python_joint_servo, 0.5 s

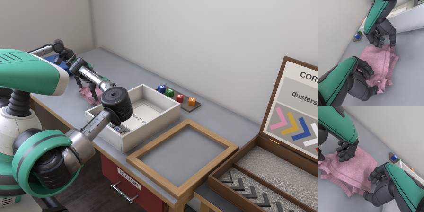R joints 124 -5 -93 81 -113 84 -94, 552 178 46, 0 1 -100, 100 4 0, 30, tips 15 24 125, 21 70 125, 4 69 125, -13 68 121, -28 71 110. L joints 84 78 -50 106 100 -69 -19, 557 307 47, 0 0 -100, -72 69 0, 30, tips 15 -24 124, 21 -70 125, 4 -69 125, -12 -66 121, -28 -69 110. Torso joints 88. Base. Camera -164 -936 873, 58 59 -56, 72 -69 2
right.servo_j([2.164, -0.082, -1.619, 1.414, -1.977, 1.466, -1.642])
right.gripper.move(0.030)
right.move_thumb(0.015, 0.024, 0.125)
right.move_index(0.021, 0.070, 0.125)
right.move_middle(0.004, 0.069, 0.125)
right.move_ring(-0.013, 0.068, 0.121)
right.move_little(-0.028, 0.071, 0.110)
left.servo_j([1.474, 1.364, -0.880, 1.848, 1.750, -1.208, -0.325])
left.gripper.move(0.030)
left.move_thumb(0.015, -0.024, 0.124)
left.move_index(0.021, -0.070, 0.125)
left.move_middle(0.004, -0.069, 0.125)
left.move_ring(-0.012, -0.066, 0.121)
left.move_little(-0.028, -0.069, 0.110)
torso.move(0.088)
base.move(0.000, 0.000, 0.000)

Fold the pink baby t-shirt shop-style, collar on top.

right.servo_j([2.176, -0.077, -1.606, 1.416, -1.965, 1.472, -1.658])
right.gripper.move(0.029)
right.move_index(0.021, 0.069, 0.125)
right.move_middle(0.004, 0.070, 0.125)
right.move_ring(-0.012, 0.069, 0.121)
left.servo_j([1.489, 1.358, -0.871, 1.844, 1.750, -1.229, -0.313])
left.gripper.move(0.029)
left.move_thumb(0.015, -0.025, 0.124)
left.move_middle(0.004, -0.069, 0.126)
left.move_ring(-0.013, -0.070, 0.121)
left.move_little(-0.028, -0.071, 0.109)
